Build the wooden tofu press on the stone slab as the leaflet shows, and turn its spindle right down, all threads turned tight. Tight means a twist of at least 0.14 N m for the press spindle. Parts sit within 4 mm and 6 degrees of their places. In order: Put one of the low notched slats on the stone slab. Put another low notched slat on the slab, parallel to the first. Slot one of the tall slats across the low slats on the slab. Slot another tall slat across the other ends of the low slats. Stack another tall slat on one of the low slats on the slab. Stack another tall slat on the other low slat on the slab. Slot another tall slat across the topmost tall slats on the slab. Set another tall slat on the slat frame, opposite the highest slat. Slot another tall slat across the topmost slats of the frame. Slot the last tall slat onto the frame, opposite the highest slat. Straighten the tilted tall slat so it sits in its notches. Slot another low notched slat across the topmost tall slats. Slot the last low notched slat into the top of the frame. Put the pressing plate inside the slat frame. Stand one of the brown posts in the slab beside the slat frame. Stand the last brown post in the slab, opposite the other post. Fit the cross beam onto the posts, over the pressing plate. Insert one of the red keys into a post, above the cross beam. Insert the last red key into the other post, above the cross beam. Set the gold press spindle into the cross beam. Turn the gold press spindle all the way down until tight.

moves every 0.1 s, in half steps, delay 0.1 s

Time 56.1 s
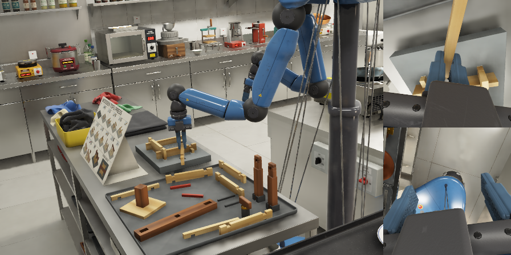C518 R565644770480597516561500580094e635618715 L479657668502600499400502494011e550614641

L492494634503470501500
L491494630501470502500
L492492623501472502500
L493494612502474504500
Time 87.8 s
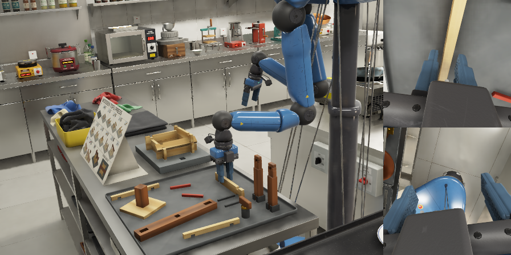C518 R565644770480597515561500580094e635618715 L519676612501600500410501457027e597620631

L500504500
hold
hold
hold
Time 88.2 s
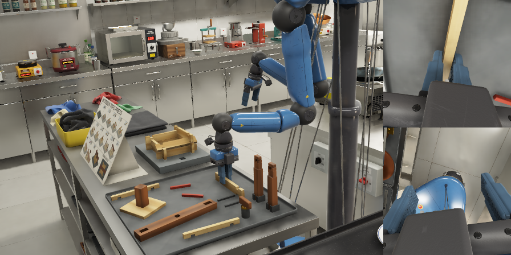C518 R565644770480597515561500580094e635618715 L519677612500600500410500457011e597620631

hold
hold
L500496500
L498484501
L495472504
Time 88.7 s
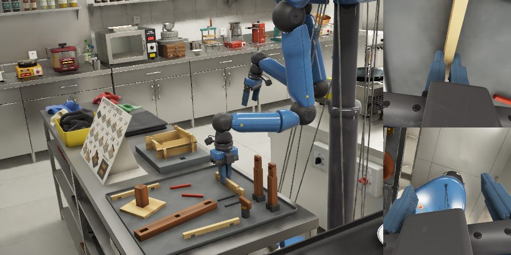C518 R565644770480597515561500580094e635618715 L519676612500600500410500457011e597620631

L487464515
L478460528
L460458547
L444460564501500502500
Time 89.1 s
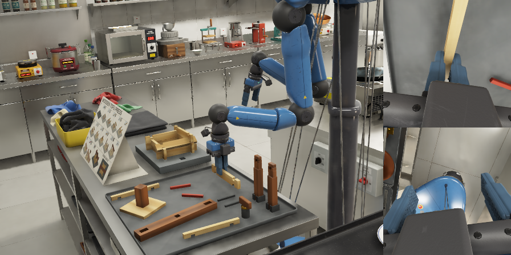C518 R565644770479597515561500580094e635618715 L514667618500600500410500457011e592620629

L432462576503500501500
L427464585503500501500
L424464589503500501500
L423464591
